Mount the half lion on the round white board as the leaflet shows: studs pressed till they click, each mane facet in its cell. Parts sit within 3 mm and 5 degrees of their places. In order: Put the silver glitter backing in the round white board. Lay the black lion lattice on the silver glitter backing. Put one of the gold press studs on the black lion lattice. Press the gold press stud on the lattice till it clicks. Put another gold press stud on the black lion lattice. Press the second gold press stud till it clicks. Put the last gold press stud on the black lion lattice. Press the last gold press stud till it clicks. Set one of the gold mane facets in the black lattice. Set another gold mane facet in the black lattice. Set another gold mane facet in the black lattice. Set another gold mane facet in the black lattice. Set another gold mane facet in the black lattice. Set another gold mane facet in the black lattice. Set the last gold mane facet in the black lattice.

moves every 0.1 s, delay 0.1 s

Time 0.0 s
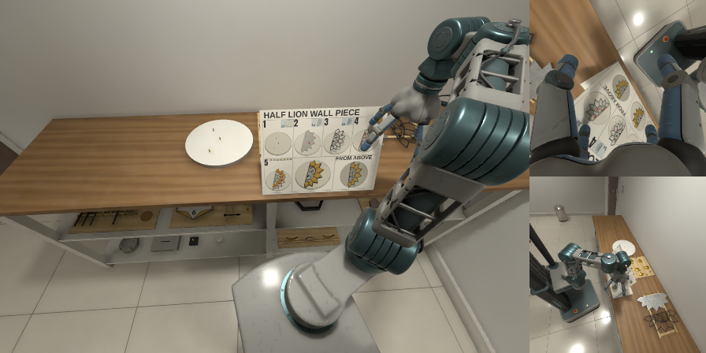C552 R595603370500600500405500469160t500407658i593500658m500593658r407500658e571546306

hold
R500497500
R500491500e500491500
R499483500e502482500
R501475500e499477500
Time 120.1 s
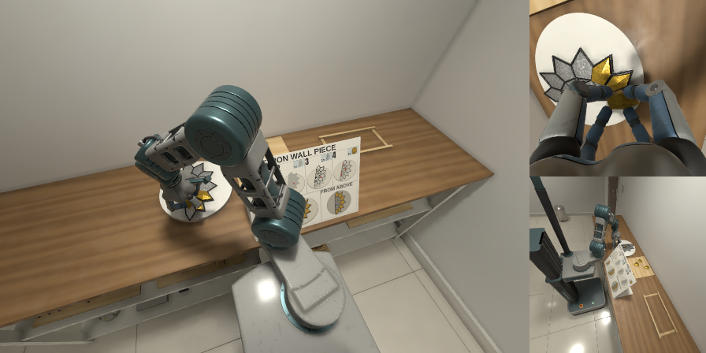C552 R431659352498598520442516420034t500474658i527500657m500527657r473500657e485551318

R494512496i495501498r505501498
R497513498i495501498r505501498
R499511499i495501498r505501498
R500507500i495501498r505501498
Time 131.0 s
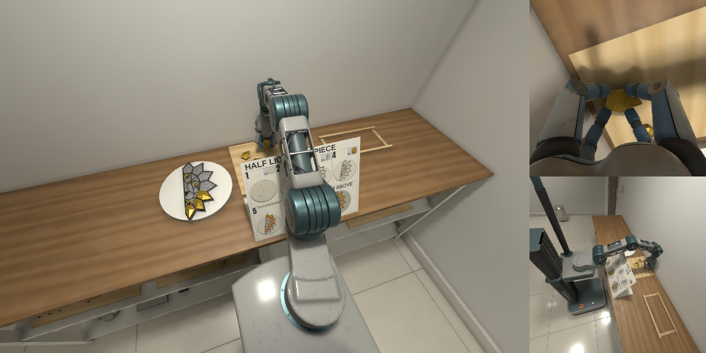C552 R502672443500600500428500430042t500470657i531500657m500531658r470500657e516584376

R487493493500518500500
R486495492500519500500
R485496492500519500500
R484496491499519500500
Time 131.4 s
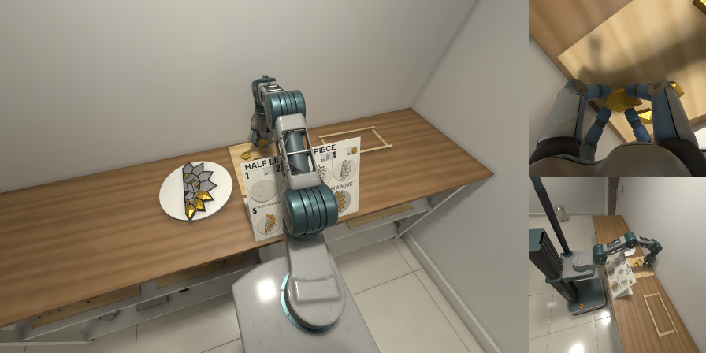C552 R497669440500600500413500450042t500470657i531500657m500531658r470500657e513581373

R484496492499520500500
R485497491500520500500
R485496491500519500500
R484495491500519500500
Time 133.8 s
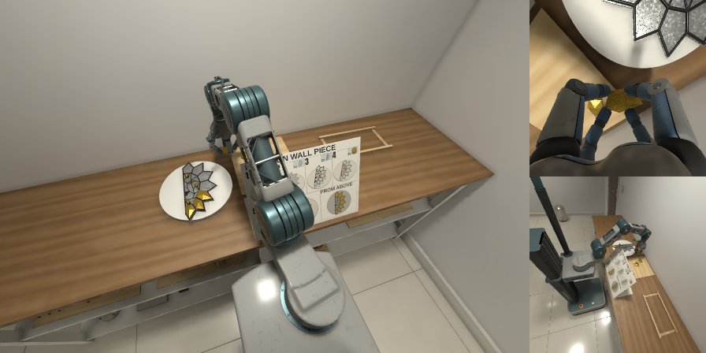C552 R458661418500600500463500593042t500470657i531500657m500531658r470500657e488570358

R485499492500519500500
R485499492500519500500
R485498491499519500500
R485498492499520500500
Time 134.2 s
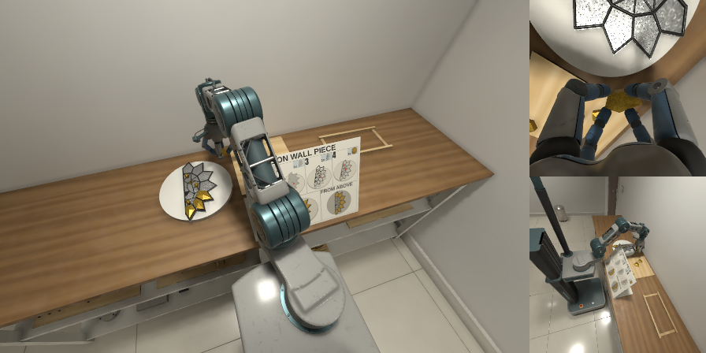C552 R451661414500600500490500600042t500470657i531500657m500531658r470500657e484570356

R484499491500520500500
R484500491500519500500
R485499491500519501500
R486499492500519501500t500503499i495500498m501494498
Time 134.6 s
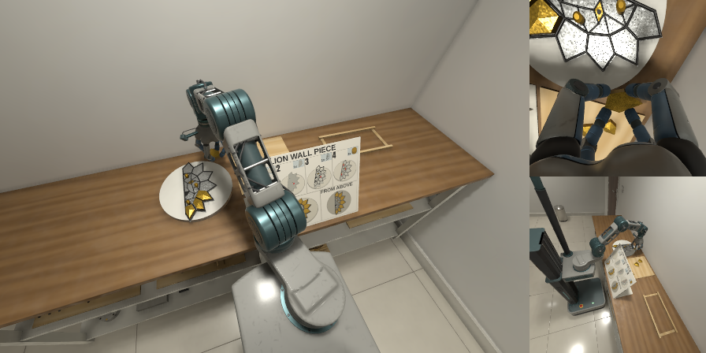C552 R446660411500600499516501599042t500470657i531500657m500531658r470500657e480570353

R485499492500519500500
R484499492500519500500
R484499492500520500500
R485499492499520500500
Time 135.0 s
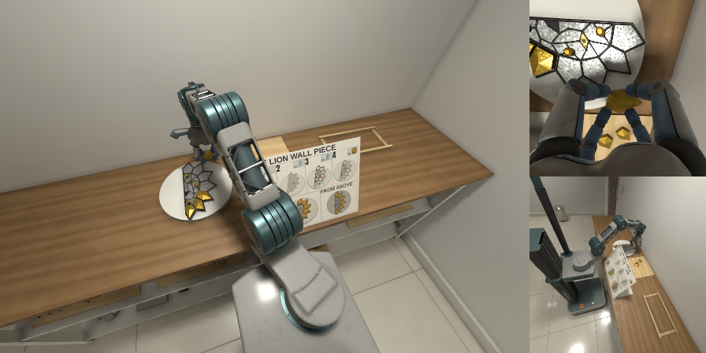C552 R439660407499600499546501589042t500470657i531500657m500531657r470500657e477571351

R485499491499519500500
R485500491500519500500
R485499491500519500500
R486500493500519500500
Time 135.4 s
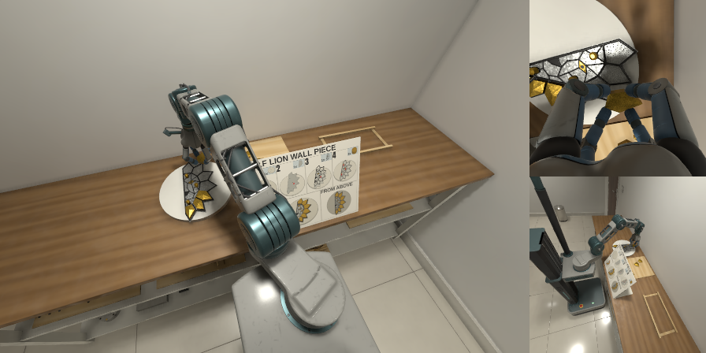C552 R433660404499600498567502575042t500470657i531500657m500531657r470500657e473572349

R488503494500518500500
R490506494500514500500
R492508495500510500500
R495511498
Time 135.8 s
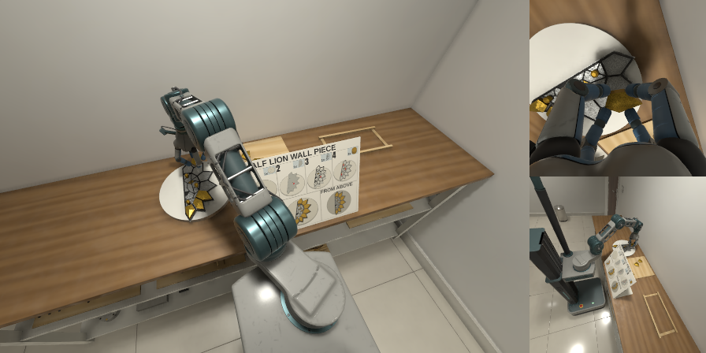C552 R427661401499600499585502553042t500470657i531500657m500531657r470500657e469573347

R497513499
R499511499
R500507499
R500504500
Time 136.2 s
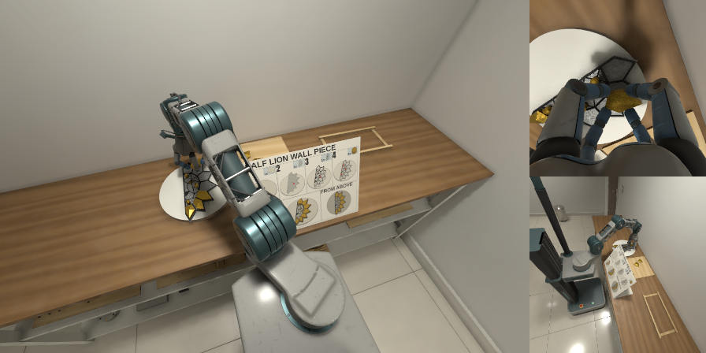C552 R425665400499600498587502549042t500470657i531500657m500531657r470500657e467575347

R500503500
R500502500
hold
hold
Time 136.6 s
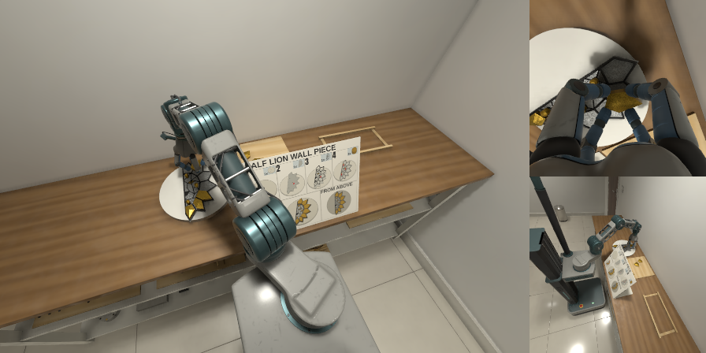C552 R425667400499600499587502549042t500470657i531500657m500531657r470500657e467575348

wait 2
R500506500
R499512500
R499514500
R499511500t500502500i496500499m501496499r503500499
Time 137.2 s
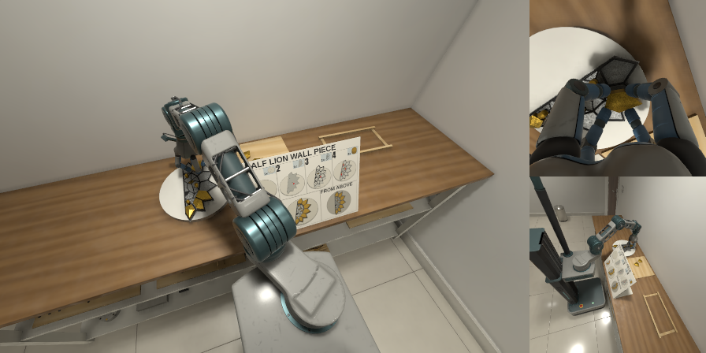C552 R425670400499600498587502549042t500470657i531500657m500531657r470500657e467576348

R500506500t500501500i499500500m500499500r501500500
Rt500499500i501500500m500501500r499500500
Rt500496500i503500500m500503500r497500500
Rr497500500
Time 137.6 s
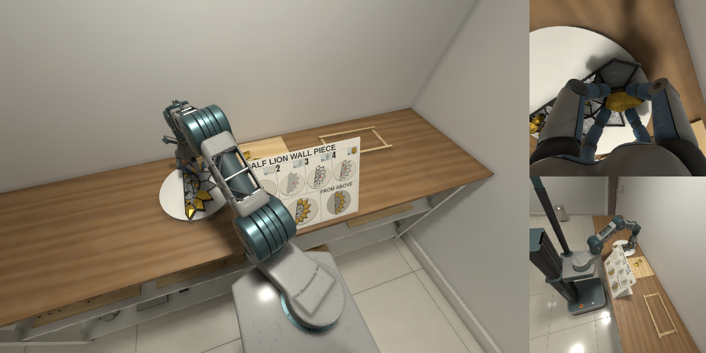C552 R425672400499600499587502549043t500470658i532500657m500532658r470500658e466578349

hold
Ri499500500
Ri499500500
Rt500497501
R500500500
R500499499
Rt500497501
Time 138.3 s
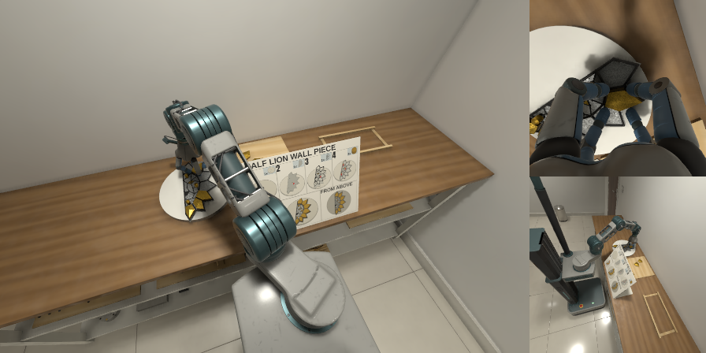C552 R425672400499600499587502549048t500467657i533500657m500534658r467500658e466577349

hold
Rt500499500
hold
Rt500500499
R501495501t500501500
R502487502
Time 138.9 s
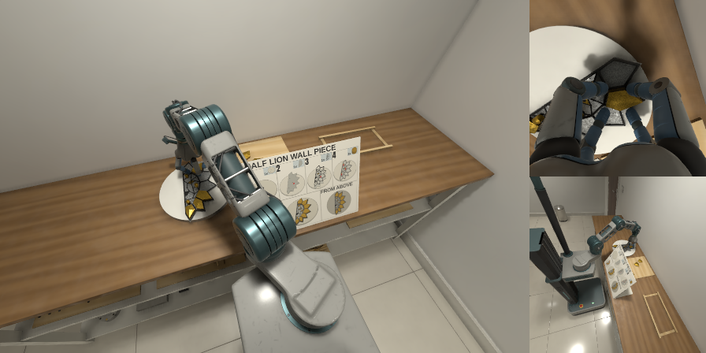C552 R425672400499600499587502549050t500465658i533500657m500534658r467500658e466577349

R507483504500496500500t500497500i503500500m500503500r496500500
R514484507500490500500t500497500i504500500
R523488511500486500500
R529492514500483500500
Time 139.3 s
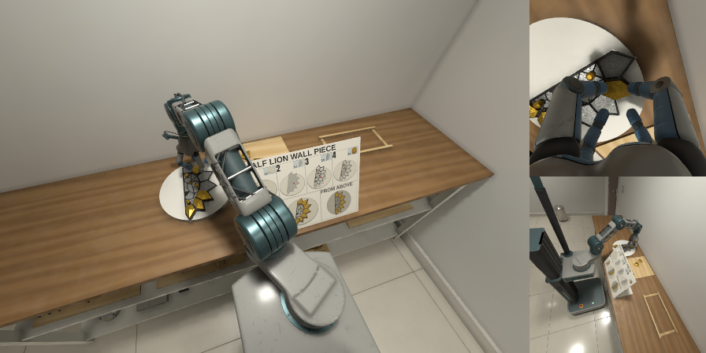C552 R429666402499600499582502557054t500463658i536500657m500536658r464500658e469574348

R532495516500481500500
R533496516500480500500
R533497516500480500500
R533497516500480499500
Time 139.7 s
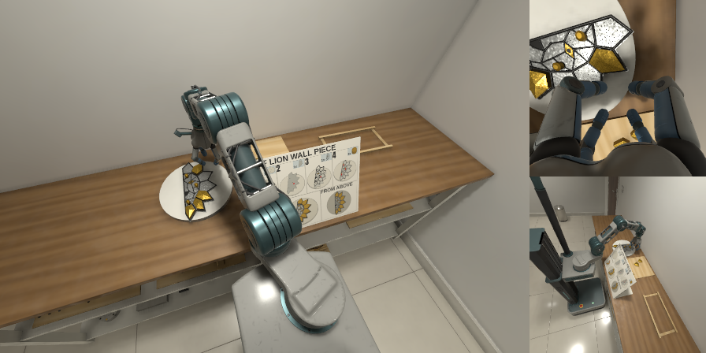C552 R441664408499600499566502575055t500463658i537500657m500537658r463500658e477571352

R532497516501480499500
R532497516501480500500
R533498516500481500500
R533498517500481500500
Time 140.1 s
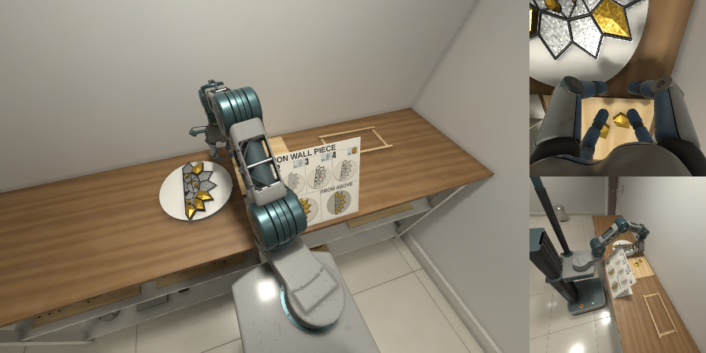C552 R456662415499600500538501592055t500463658i537500657m500537658r463500658e485570355

R533499516500480500500
R533498516501480500500
R530499515501482499500
R526500513500484499500
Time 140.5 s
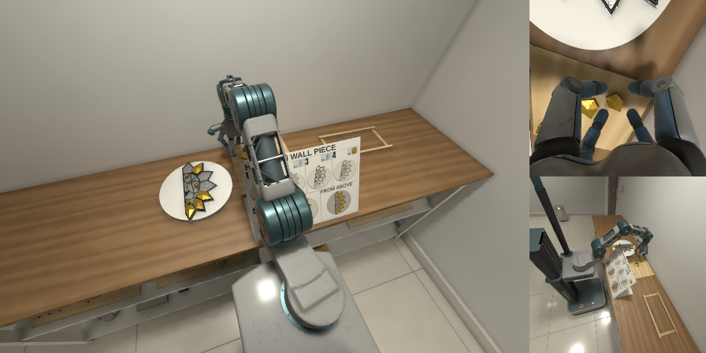C552 R470662422499600500511500599055t500463658i537500657m500537658r463500658e493569359

R519503509500488500500
R512506505500493500500
R505507502
R501506501
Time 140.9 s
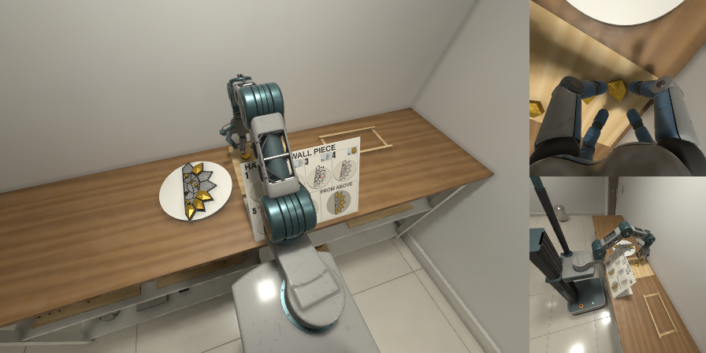C552 R476663426500600500496500600055t500463658i537500657m500537658r463500658e498570362

hold
hold
R500500500
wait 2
R500507500
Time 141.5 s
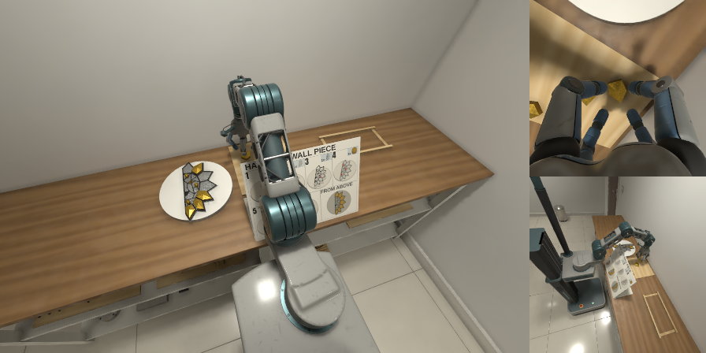C552 R477665426500600500496500600055t500463658i537500657m500537658r463500658e498571363

R500515500
R500523500500499500500
R500526499
R500522499
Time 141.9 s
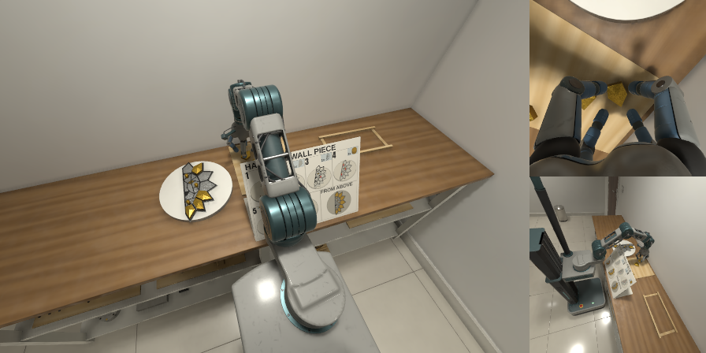C552 R477670426500600500495500600055t500463658i537500657m500537658r463500658e497573364

R500515500
R500507500
hold
R500500500
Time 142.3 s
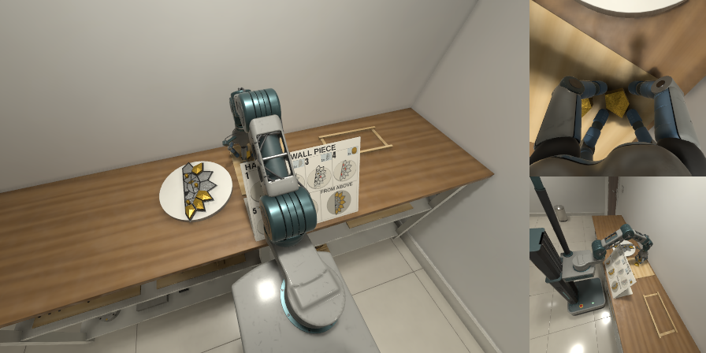C552 R477677426500600500495500600055t500463658i537500657m500537658r463500658e497576366

Rt500505500i495500500m500494500r506500500
hold
Rt500505500m500494500r506500500
Rt500505500i495500500m500495500r505500500
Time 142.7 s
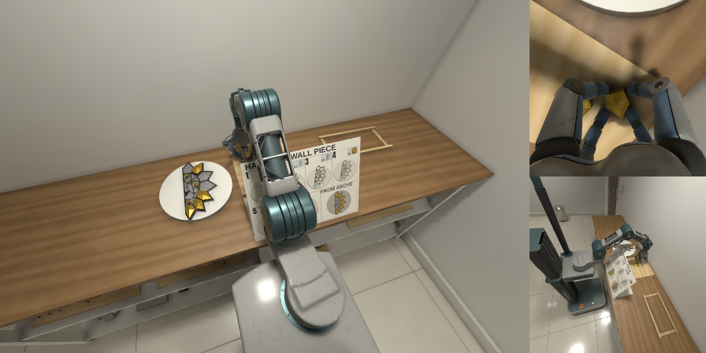C552 R477677426500600500495500600046t500467658i533500657m500532658r467500658e497576366

Rt500502499i498500499m500497499r503500499
Rt500503498i495500498m500494497r506500497
hold
Rt500505499i496500499m500493498r506500498
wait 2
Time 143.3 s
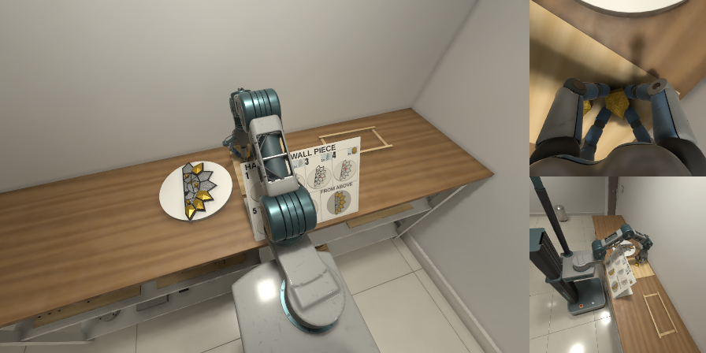C552 R477677426500600500495500600042t500469657i528500656m500530657r470500657e497576366

Rt500504499
hold
R500496500
R499489500
R491482497500498500500
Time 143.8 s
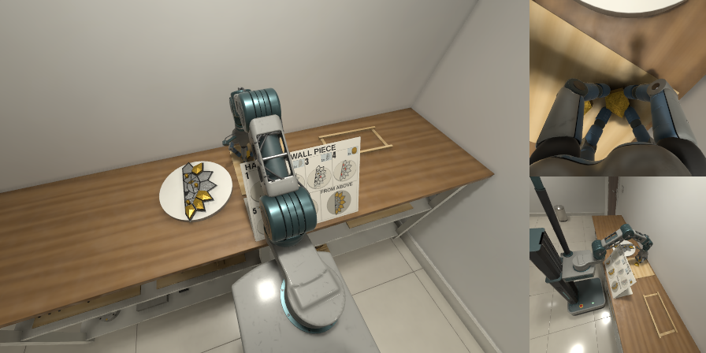C552 R477676426500600500495500600042t500469657i527500656m500530658r470500657e497576366

R479479492500494500500
R466480487500490500500
R457484483500488500500
R452486482499487500500
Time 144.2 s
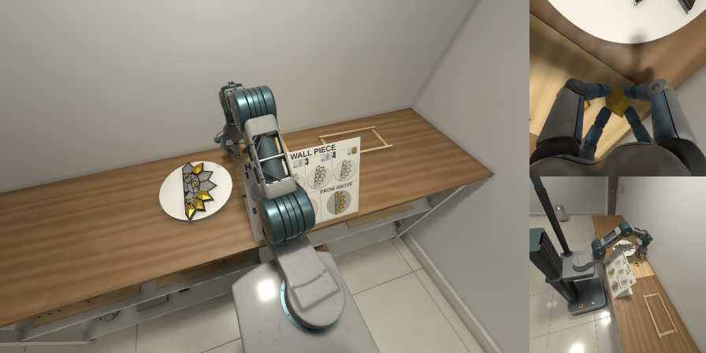C552 R467668422500600500485500599042t500469657i527500656m500530658r470500657e493572362

R451488481499486500500
R451489481499486500500
R450491481500486500500
R450492481500486500500
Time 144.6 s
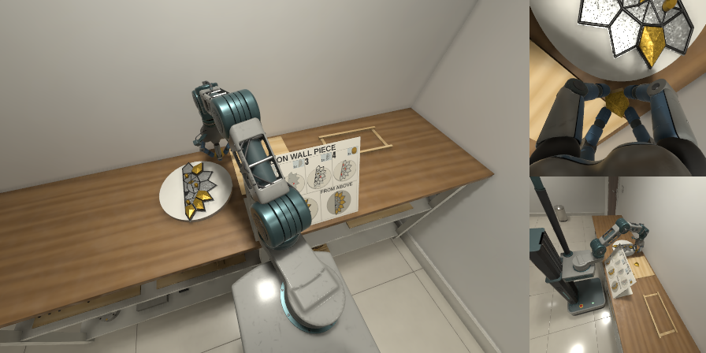C552 R449663415500600499468501595042t500469657i527500656m500530658r470500657e483573357

R450494481500486500500
R451495481499487500500
R452496482499487500500
R458500485500489501500
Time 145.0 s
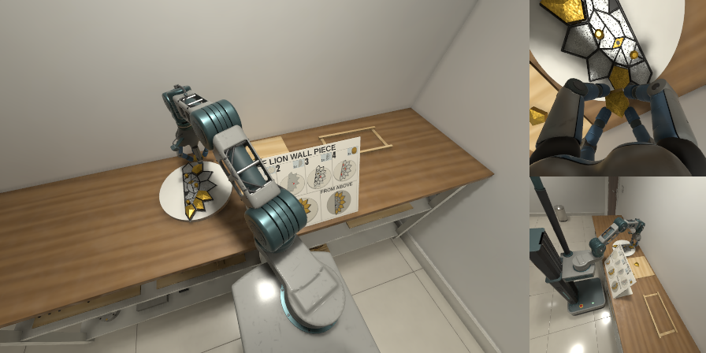C552 R425660406501600499448502585042t500469657i527500656m500530658r470500657e472577353

R469507489500491501500
R482511494500495500500
R491513497500498500500
R497512499
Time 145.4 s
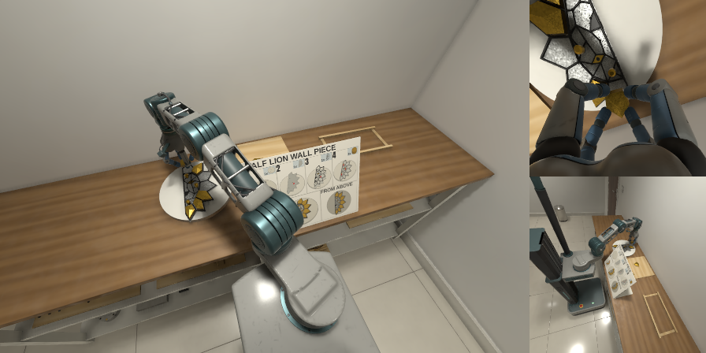C552 R414663402501600498439502579042t500469657i527500656m500530658r470500657e463585351

R500508500
R501505500
R500504500
hold
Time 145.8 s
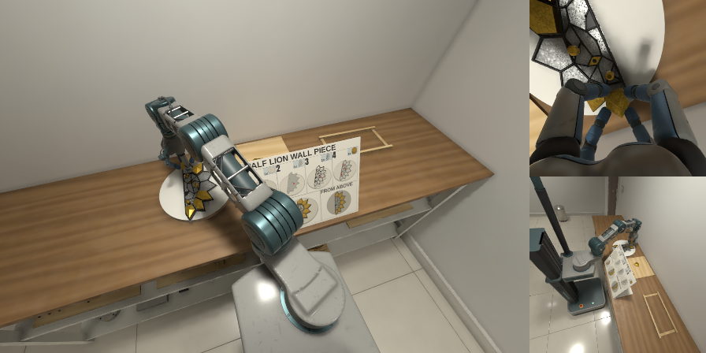C552 R414667401500600498439502579042t500469657i527500656m500530658r470500657e463586352

R500501500
R501501500
hold
hold
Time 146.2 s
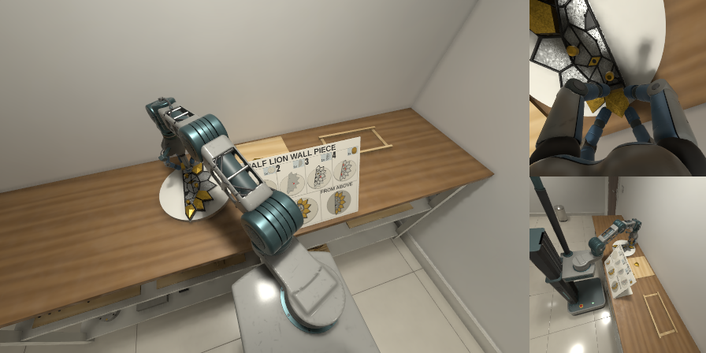C552 R414667401500600498439501579042t500469657i527500656m500530658r470500657e463586352

hold
R500506500
R501511500
R501513500
R500510500t500503499i498500499m500495498r504500499
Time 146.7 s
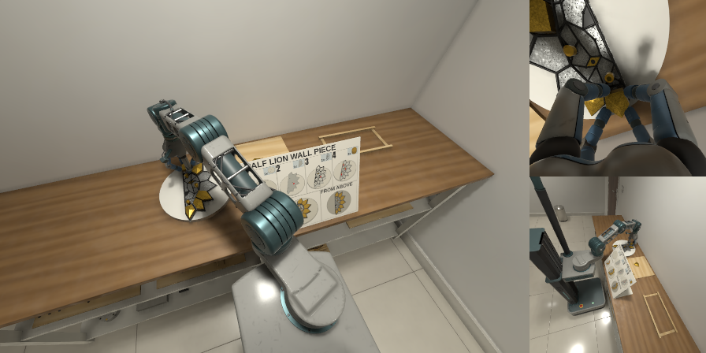C552 R414670401500600498439501579042t500469657i527500656m500530658r470500657e463587352

R500506500t500501500i499500500m500498500r501500500
Rt500499500i501500500m500501500r499500500
R500502499t500497500i504500500m500503500r496500500
hold
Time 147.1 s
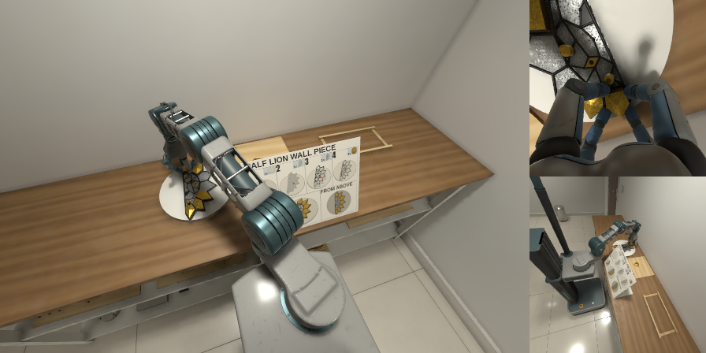C552 R414672401500600499439501579044t500468658i528500656m500531658r470500657e462588352

Ri502500500
Rm500501500
Rr497500501
hold
R501500500r496500501
R501499500
Rr496500502
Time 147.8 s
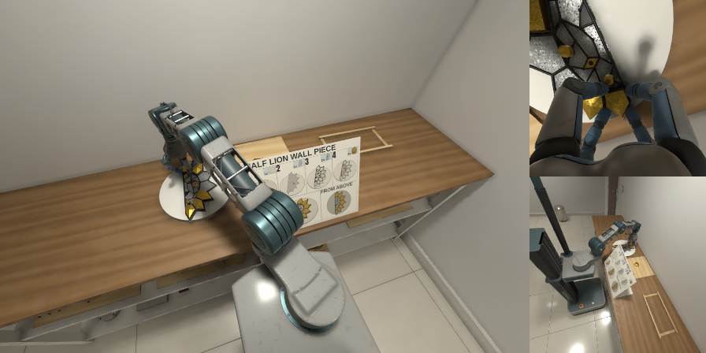C552 R414672401500600499439501579048t500466658i531500656m500533658r468500656e462588352

Rr497500501
hold
Rr498500501
hold
R501495500
R502488500
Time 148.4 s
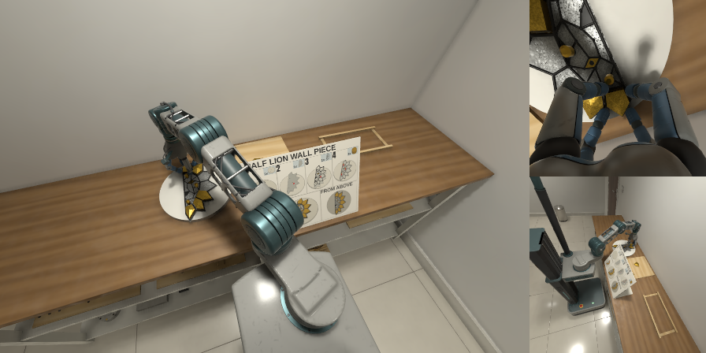C552 R414672401500600499439501579048t500466658i531500656m500533658r465500658e462588352

R512483500t500495500i506500501m500506500r496500500
R528483499500502500500i507500501r497500499
R543487499500503500500i507500501
R552491499500504500500m500502500
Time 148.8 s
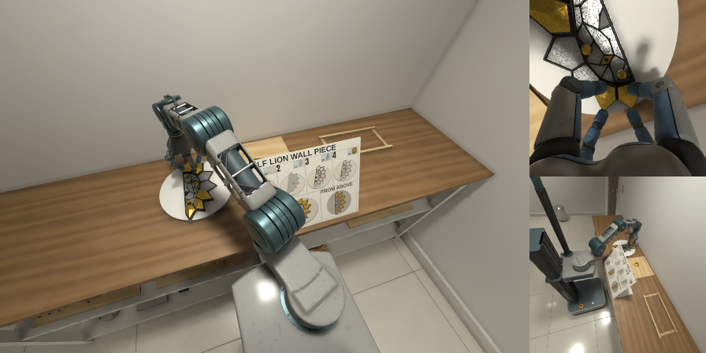C552 R422666401500600499440501580057t500462658i535500657m500538658r462500658e467580351

R556494498500504500500
R557495498500504500500
R557495498499503500500
R557495498499503499500
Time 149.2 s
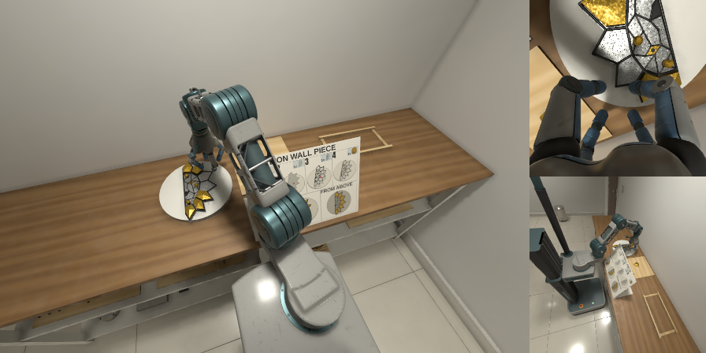C552 R445663401499600500445500583059t500461658i538500657m500539658r461500657e481566349

R558496498500504499500
R558497498500504499500
R557498498499504499500
R557498498499504499500
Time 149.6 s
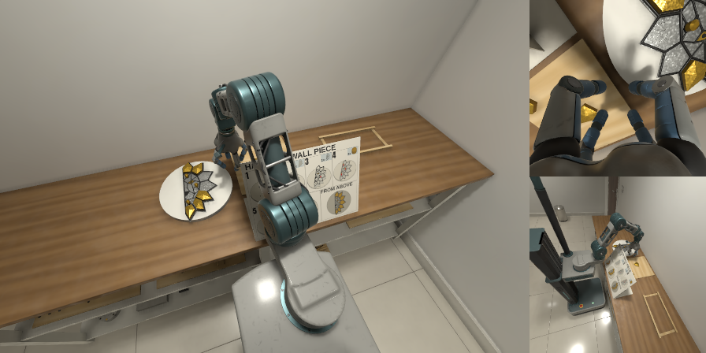C552 R469662400500600500449500586059t500461658i538500657m500539658r461500657e496558347

R557499498500504500500
R557499499500504500500
R557500499500503499500
R557500498500503499500
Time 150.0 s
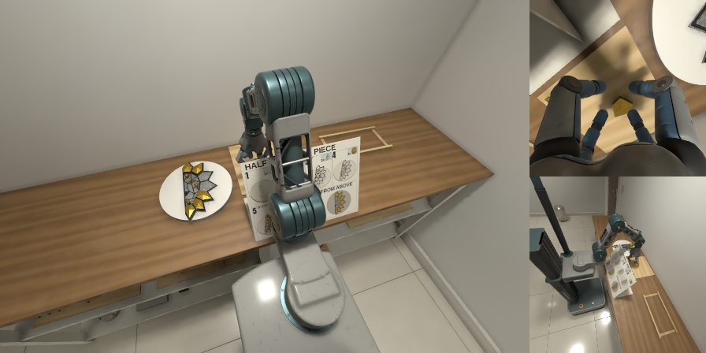C552 R492661400499600500454500589059t500461658i538500657m500539658r461500657e509553345

R557500498500504500500
R557501498500504500500
R552501499499504499500
R545501499500503499500
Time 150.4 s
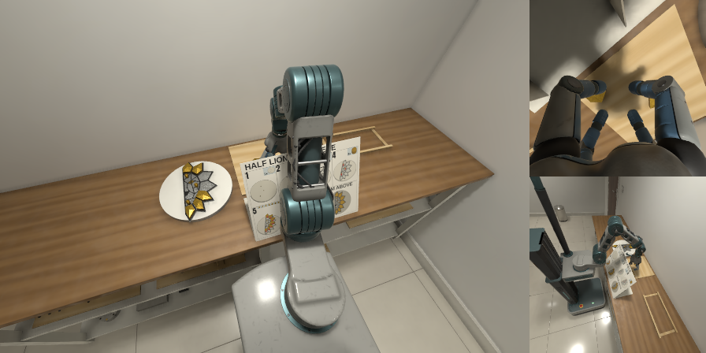C552 R516662399500600500459500591059t500461658i538500657m500539658r461500657e522551343

R534503499500502500500
R521507499
R509508500
R502506500
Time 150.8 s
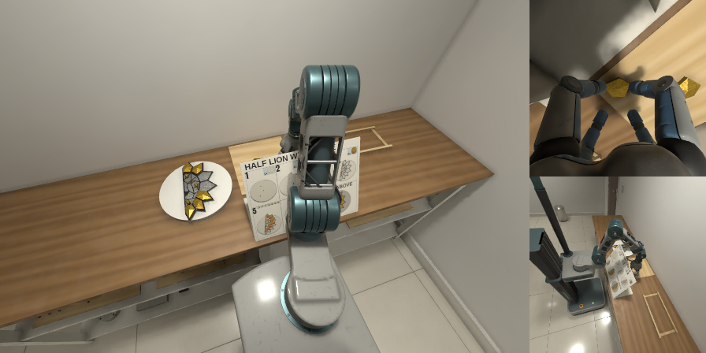C552 R528663399499600500461500592059t500461658i538500657m500539658r461500657e529551343

hold
R500501500
hold
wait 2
R498507500
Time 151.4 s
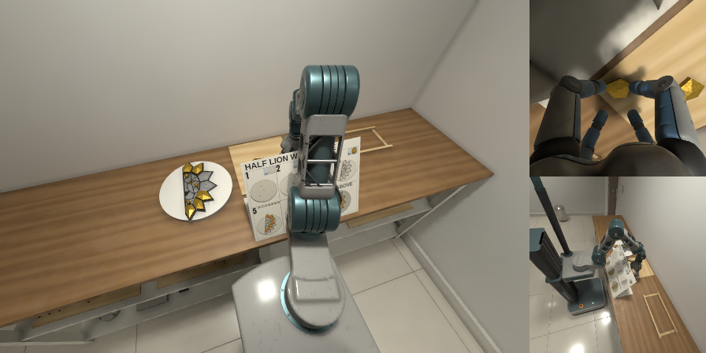C552 R529665399500600500461500592059t500461658i538500657m500539658r461500657e530552344

R498515501
R498523501
R498525501
R499522500
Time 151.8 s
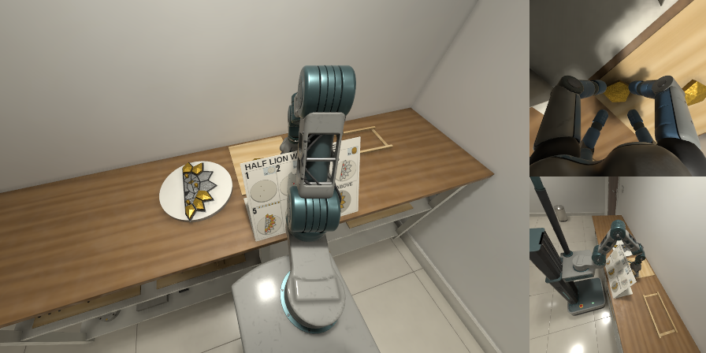C552 R528669399500600500461500592059t500461658i538500657m500539658r461500657e529554348

R500515500
R500508500
hold
R500500500
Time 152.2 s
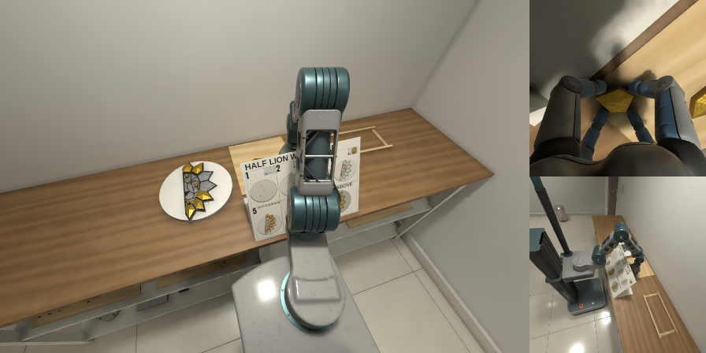C552 R528677399500600500461500592059t500461658i538500657m500539658r461500657e529556353

Rt500505500i496500500m500495500r505500500
hold
Rt500505500m500494500
Rt500505500i496500500m500494500r505500500
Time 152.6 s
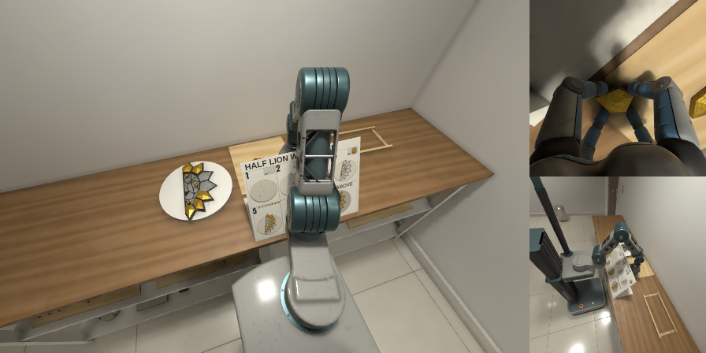C552 R528677399500600500461500592051t500465658i535500657m500535658r465500657e529556353

Ri496500500r504500500
Rt500501500m500499500
Rt500503499i497500499m500494498r504500499
Rt500504498i496500498m500493497r505500498
hold
Ri497500499m500494498
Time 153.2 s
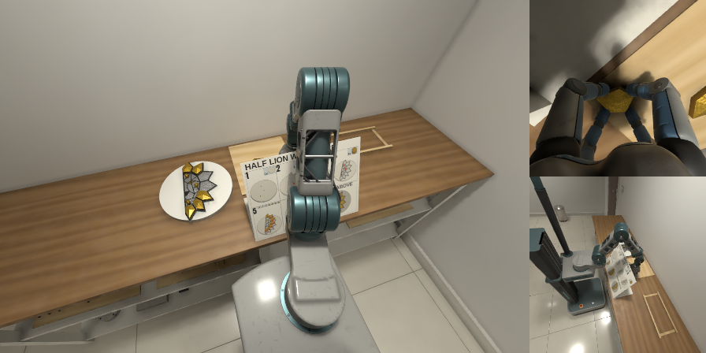C552 R528677399500600500461500592045t500468658i532500657m500532658r468500658e529556353

Rt500503499
hold
hold
R499492500
R496484500
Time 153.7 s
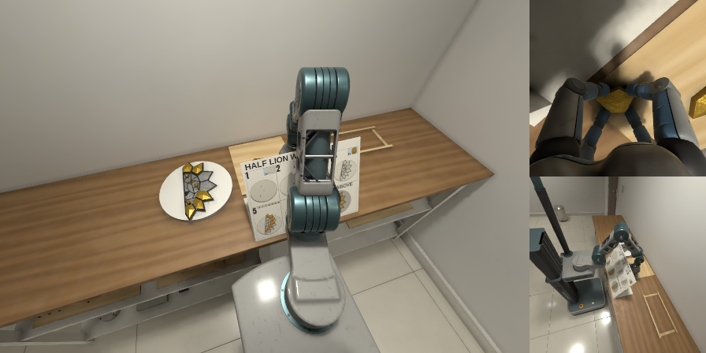C552 R528677399500600500461500592045t500468657i532500657m500532657r468500657e529556353

R485480499500495500500
R474482498500489500500
R462485497500485500500
R454488497500482500500
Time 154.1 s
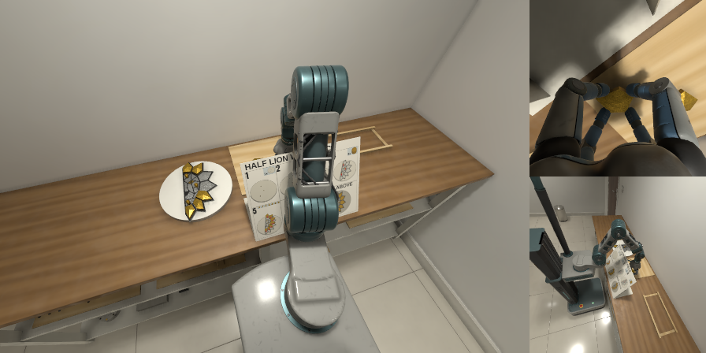C552 R520669399500600500452500588045t500468657i532500657m500532657r468500657e526553348

R451490497500481501500
R450491497500481501500
R451491496500481501500
R450491496500481501500
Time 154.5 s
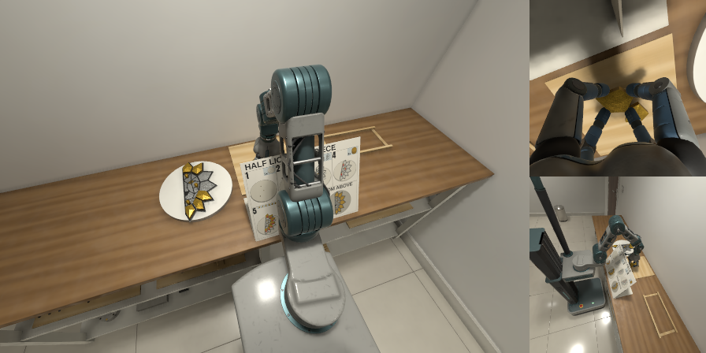C552 R500665397499600500430499571045t500468657i532500657m500532657r468500657e517552345

R450492496500481501500
R450493497500481500500
R450494497500481500500
R450495496500481501500
